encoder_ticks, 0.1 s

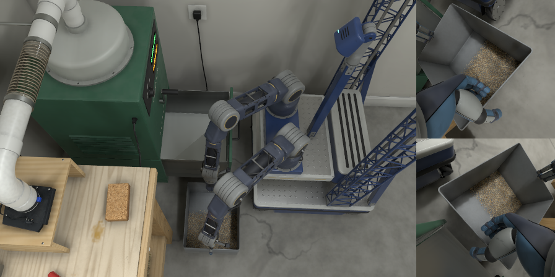R joints -35 71 14 94 -41 18 -12, 521 183 94, 0 -57 -82, 0 82 -57, 38, tips 12 14 105, 18 65 105, 3 65 105, -10 66 102. L joints 44 71 -5 90 18 21 -153, 521 520 92, 0 57 -82, 0 82 57, 39, tips 13 -13 104, 17 -65 105, 3 -65 105, -10 -65 102. Torso joints 84. Camera 510 766 1818, 3 -43 -90, -100 -4 -1
1654,2855,2212,3120,1585,2258,1914,38,12,14,105,18,65,105,3,65,105,-10,66,102,2547,2857,1989,3071,2257,2290,310,39,13,-13,104,17,-65,105,3,-65,105,-10,-65,102,84

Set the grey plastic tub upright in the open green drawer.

1646,2893,2200,3091,1581,2244,1917,31,12,18,105,18,60,105,3,60,105,-10,61,102,2551,2897,1996,3042,2253,2278,313,32,13,-17,104,17,-60,105,3,-60,105,-10,-60,102,84
